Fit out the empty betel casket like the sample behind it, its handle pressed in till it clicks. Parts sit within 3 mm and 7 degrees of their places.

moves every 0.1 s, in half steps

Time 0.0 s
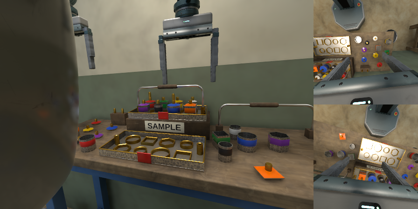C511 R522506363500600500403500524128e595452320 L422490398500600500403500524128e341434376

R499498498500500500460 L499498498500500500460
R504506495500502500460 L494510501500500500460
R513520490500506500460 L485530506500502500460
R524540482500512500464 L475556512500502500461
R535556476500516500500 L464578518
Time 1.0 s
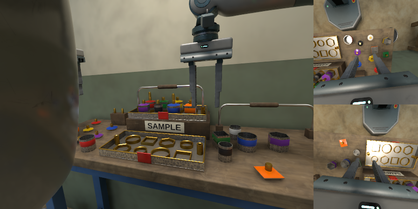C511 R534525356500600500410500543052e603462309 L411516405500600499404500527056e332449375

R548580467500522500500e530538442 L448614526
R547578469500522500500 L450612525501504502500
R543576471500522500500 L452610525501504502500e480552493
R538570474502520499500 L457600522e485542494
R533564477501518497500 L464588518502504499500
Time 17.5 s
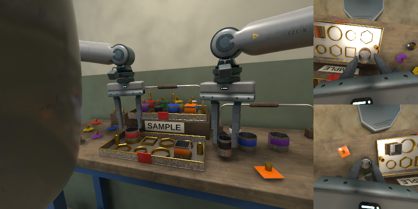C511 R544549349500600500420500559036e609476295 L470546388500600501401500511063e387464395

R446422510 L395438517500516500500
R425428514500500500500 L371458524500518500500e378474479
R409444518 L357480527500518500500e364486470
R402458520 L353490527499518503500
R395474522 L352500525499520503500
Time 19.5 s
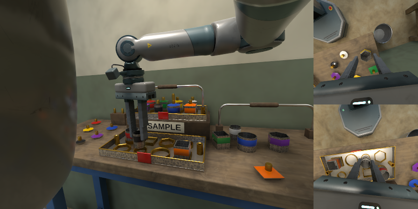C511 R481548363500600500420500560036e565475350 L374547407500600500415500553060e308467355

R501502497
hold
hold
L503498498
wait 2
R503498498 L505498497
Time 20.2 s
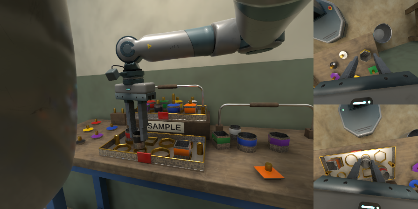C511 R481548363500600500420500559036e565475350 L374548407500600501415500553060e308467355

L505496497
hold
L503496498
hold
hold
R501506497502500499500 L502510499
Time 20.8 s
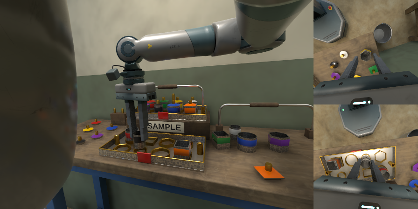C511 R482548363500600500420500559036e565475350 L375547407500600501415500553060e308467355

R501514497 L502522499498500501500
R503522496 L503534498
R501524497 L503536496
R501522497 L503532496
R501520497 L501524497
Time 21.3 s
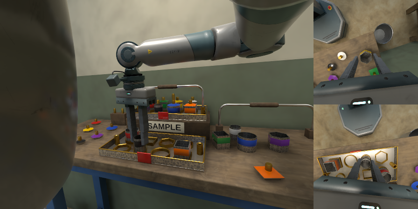C511 R482552363500600500420500560036e565478350 L375553407500600500415500552060e309469356

hold
hold
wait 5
L499498498
hold
hold
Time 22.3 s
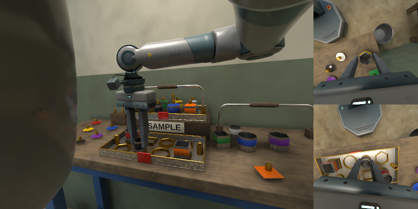C511 R482554363500600501420500559036e565479350 L375555407500600500415500553060e309469356

hold
R501500497500500500510 L501496497500498500460
L501496497500498500460
L501496497500500500460
L501498497500500500490
R501496497 L503494496500500500490
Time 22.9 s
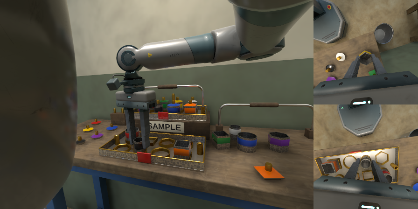C511 R482554363500600500420500560046e565479350 L375555407500600500415500552045e309469356

R502482499 L515478494500498500490e507486508
R503462498 L531458490
R515444498 L564448483500498500500
R529434495500500500522 L594448475500496500500
R553440496 L620454470
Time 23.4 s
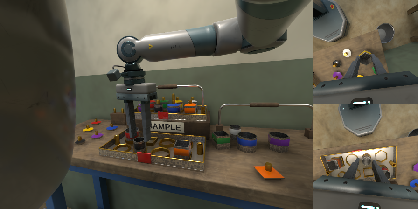C511 R483547363500600501420500560066e567474349 L382549405500600500414500551045e312466360

R573450496 L635462466500494500500e579476575
R589466496 L643470464500494500500
R597478497 L644476463500494500500
R600488495 L644478463500494500500
R600494495 L644480463499494498500
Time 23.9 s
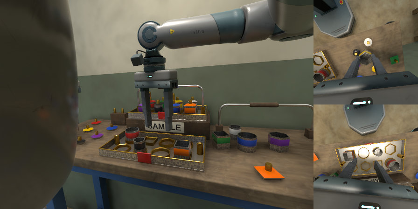C511 R500540363500600500420500559068e581470338 L410543399499600500412499547045e330462375

R600498495 L644480463499494498500e622484572
R600502495 L644480463501494497500e626482565
R600504495 L644482463502494499500e634480560
R600506495500500500500 L644482463502494499500
R598506496 L644482463500494500500
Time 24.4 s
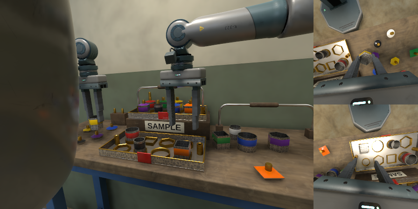C511 R520541362500600500420500559068e595471323 L439540392499600500410499543045e355458388

R598506496 L644482463499494498500
R598504496 L644482463
R598504496e542498427 L643482461501494497500e647492521
R598504496e538496428 L642482462e646486512
R598506496 L642484462502494499500
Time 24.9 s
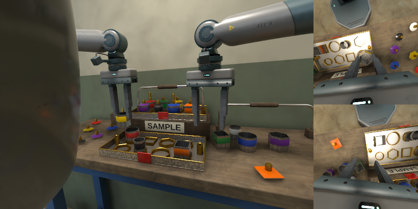C511 R540542362499600500420499559068e605471307 L468536385500600500408500540045e385456394

R598508496 L643492464502494499500
R597508497 L643500464499494498500
R594510496 L635516466499494498500
R589510496 L622532469501494497500
R578512496 L596550474e602536482
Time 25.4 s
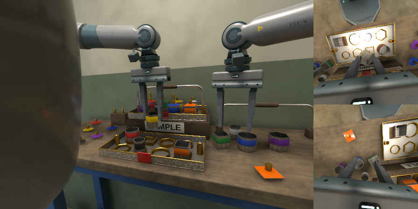C511 R560544361499600500420499559068e610472293 L496538378499600500407499536045e413458393

R564514496 L567560481501496497500
R543514499 L538554490
R524514498 L516544496
L503524498
R502504499
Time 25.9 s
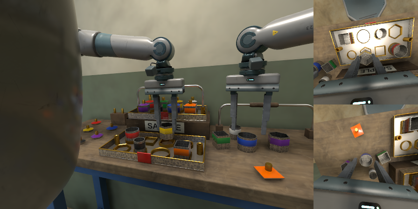C511 R569547361500600500420500559068e612473288 L505548376500600500406500534045e423464391

R499500498
hold
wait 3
R495496498
R493496499 L495500498
hold
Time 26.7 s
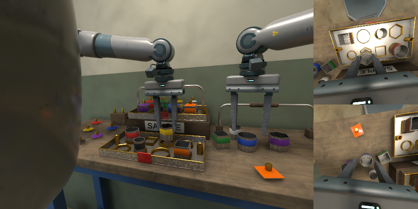C511 R569548361500600501420500559068e612473288 L505548376500600500406500534045e423465391

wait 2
R497498499
L497496499
hold
R497506499498500501500 L496498497
R497516499 L497502495501500502500
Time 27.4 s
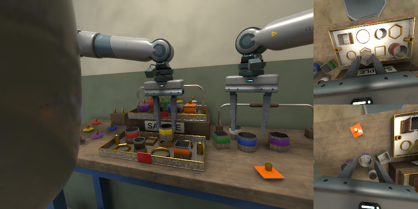C511 R568548362500600500420500559068e612473289 L505548376500600500406500534045e422465391

R499528498 L497506495
R499534498 L498510497
R499532498 L499514498
R498526501 L497518499
R497516499 L496520497
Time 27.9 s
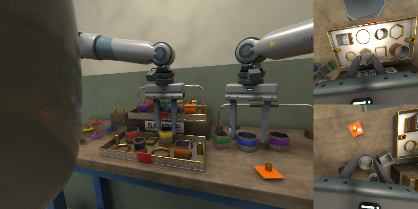C511 R568555362499600500420500559068e611476289 L505551376499600500406499534045e423466391

L496520497
L497514499
hold
hold
L499498498502500499500
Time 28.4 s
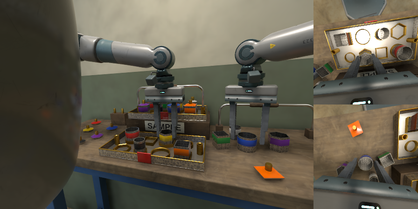C511 R568555362499600500420500559068e611476289 L505554376499600500406499534045e423468391

hold
hold
hold
R499498498499500498460 L497500499500500500510
R499498498499500498460
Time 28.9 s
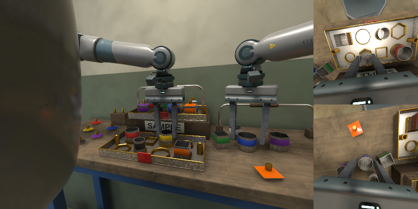C511 R568555362500600499420500559055e611476289 L505554376500600501406499534055e423468391

R497498499500500500460
R497498499500500500490
R497492499500500500490 L496490497
R495472498500500500490e501484502 L496470497
R487446498502498499500 L490446506499498498500
R473422497 L467432523499496498500e461454508
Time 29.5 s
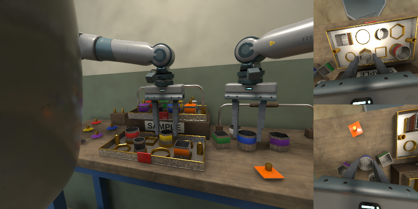C511 R568552362499600500419500559052e611474289 L505551376500600500406499534055e423466391

R454410496500496500500 L440430545500492500476e434456514
R428410494500494500500 L416438563500490500500e413460516
R408420494 L400450576500490500500e401472516
R393434493499494498500 L394462582500490500500
R383448492 L391468584500490500500
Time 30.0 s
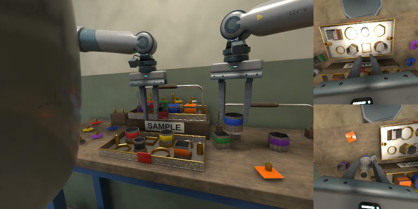C511 R554536361500600500418500557052e609468296 L489539388500600500404500529031e405458394

R380460489498494501500 L391472584500488500500
R375468489498494501500 L389476585500488500500
R373476490500494500500e451482593 L389478585500490500500e402492497
R372484491500494500500e444482597 L387480586500490500500
R371492490 L387486586500490500500
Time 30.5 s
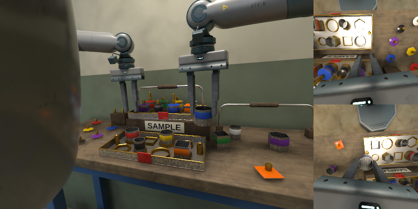C511 R530530359501600500416501554052e601464314 L468535405501600500402501521031e384457394

R372502489500494500500 L387492586500488500500
R375516489 L389506585501488502500
R381532491501494502500 L393522580501488502500
R395554492 L405546571501490502500e445532492
R415570492499494503500 L421566560500490500500e460540495
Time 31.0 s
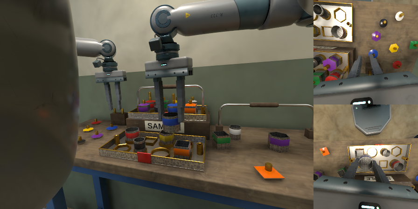C511 R506534358501600500414501551052e586466333 L446537422500600500401500514031e367460392

R443576493 L447578541500492500500e478544498
R467572493500496500500 L468576525500492500500e494542501
R484556495 L485560511
R494536497 L492540502
R498518497
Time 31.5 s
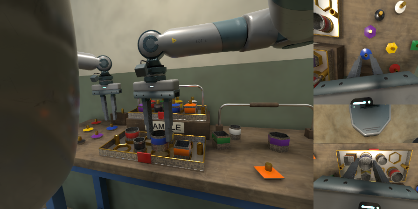C511 R498548357501600499413501549052e580475339 L439551428500600499400501509031e364467392

R499506498
hold
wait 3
R501498497 L501498497
R503498496 L503498498
hold
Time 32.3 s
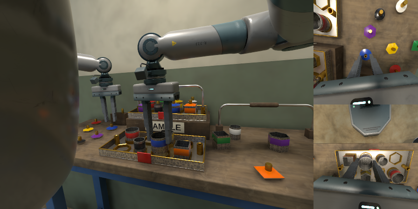C511 R498549357501600500413501549052e580476339 L439552428500600499400500509031e364467392

hold
L501498497
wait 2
R499506498501500502500 L499506498501500502500
R499512498 L499516498
R499518498 L499524498
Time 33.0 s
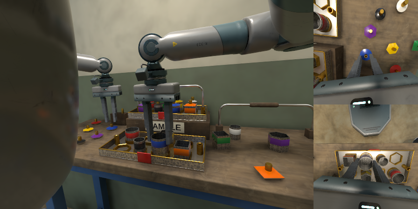C511 R498550357500600500413500549052e580476339 L439553428500600500400500509031e364468392

R499522498 L499528498
R497522499 L499524498502500499500
R499518498 L499518498
R499512498 L499510498
hold
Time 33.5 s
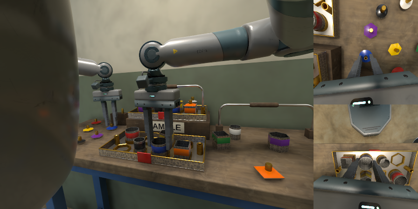C511 R498554357500600500413500549052e580479339 L439558428500600500400500509031e364470392

hold
hold
R499500498500500500510 L501498497500500500469
hold
hold
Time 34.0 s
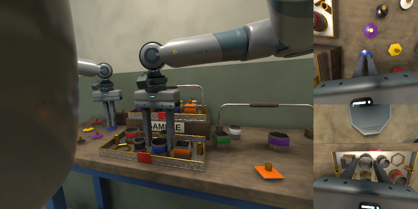C511 R498554357500600500413500549062e580479339 L439558428500600500400500509013e364471392

hold
R501496497 L499494498
R501482497e504484500 L501472497
R501464497e503472501 L503446494
R503442498500494500500e508458498 L513414482
R508426498500488500494e509448495 L525396468
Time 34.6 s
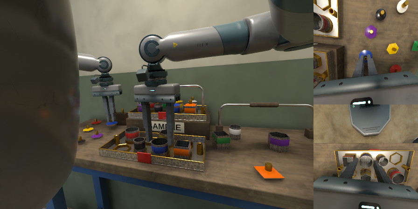C511 R498548357500600500412500547061e580476339 L440550427500600501400500509013e364467392

R522420502500482500500 L544396443
R538422506500480500500 L563408424e537446505
R559438511500478500500 L578432406e552454508
R576454513500478500500 L586454395
R586476514500478500500 L591478388498500501500
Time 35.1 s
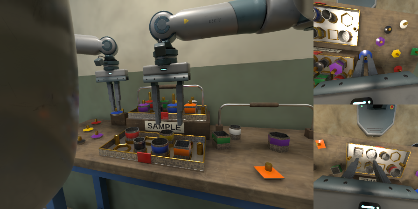C511 R508536359500600500406500534056e587467333 L454534411500600501400500509013e370457392

R591490516500478500500 L592492385
R591504516500478500500 L593504384
R592514517502478499500 L592508385
R589520517502478499500 L593510384e600498506
R589524517502478499500 L592510385
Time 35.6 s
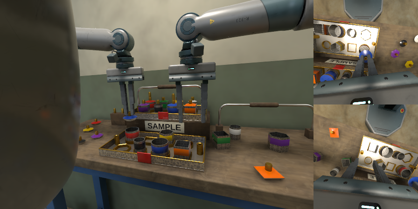C511 R526537363499600500402499519056e598468319 L473536388499600501400499509013e387455394

R589524517500476500500 L592512385
R588526518500476500500e531510448 L592512385
R585528517499478498500 L589514389
R579528515501480497500 L585514393
R569528512501482497500 L574516406
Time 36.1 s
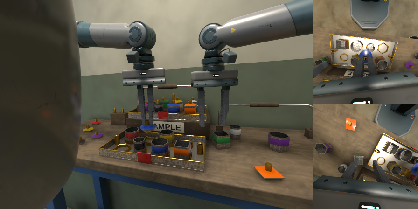C511 R544543367499600500400499504056e604471308 L491539366499600500400499509013e410456393

R556526510502484499500 L561518420
R536522507 L542520444
R521518504 L524520466
R507512501 L511514483
hold
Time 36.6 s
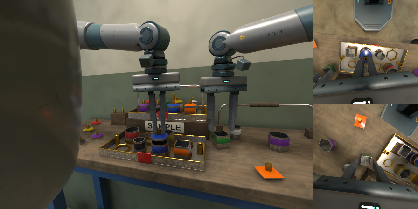C511 R550548368499600500400499498056e606473304 L498542357500600500400500509013e422459391

hold
hold
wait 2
L496498500
R495496498
hold
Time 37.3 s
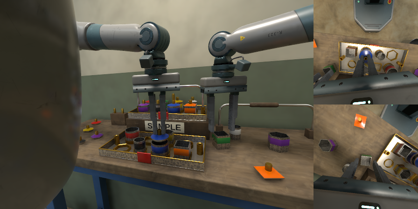C511 R550548368499600500400499498056e606473304 L498543357500600500400500509013e422459391

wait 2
R497498499
hold
R497500499
R497510499 L496504497
R500520500499498498500 L496508497
R500530500 L496514497
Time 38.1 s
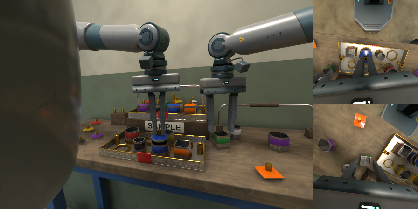C511 R550549368500600500400500498056e606474304 L498543357500600500400500509013e422459391

R500534500 L496516497
R500532500 L496516497
R499524498 L496512497
hold
R497504499
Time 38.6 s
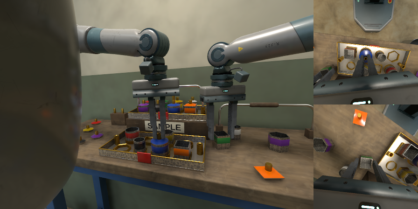C511 R550555368500600500400500497056e605476305 L498546357500600500400500509013e422461391

hold
hold
hold
R497498499500500500460 L497498499500500500514
R497498499500500500460
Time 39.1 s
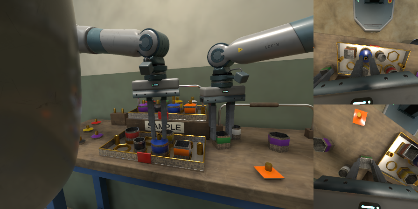C511 R550555368500600500400500497041e605477305 L498546357500600500400500509027e422461391

R499498498500500500460
hold
R495488498500502500500 L497486499
R490468499500504500500 L494462501e491474500
R474446503502508499500 L474444510499500498504e468460504
R452430508502512499500 L439438522
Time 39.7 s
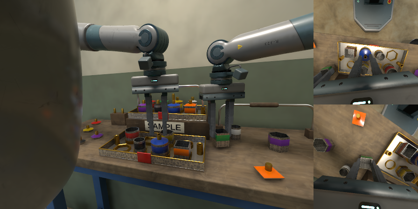C511 R549552368500600500400500499041e605475306 L497542358500600500400500509031e421458391

R425426514500514500500 L405452539
R406430520500516500500e459468575 L380474548500500500500
R394438523500516500500e450468583 L368494555
R389448523500516500500e440472590 L365508557
R385454523500516500500e434478592 L364516555
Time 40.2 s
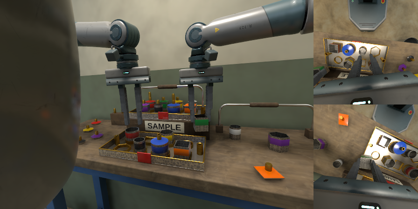C511 R532539372500600500400500510041e598469319 L475537367501600500400501509031e396455394

R383460524500518500500e429478590 L364522555
R380468523500518500500e423482591 L364526555e348524486
R378472524500518500500e418484587 L362526556e350524478
R377480525501516502500e412488585 L363524558e353518470
R378498524501516502500 L364528555e358524462
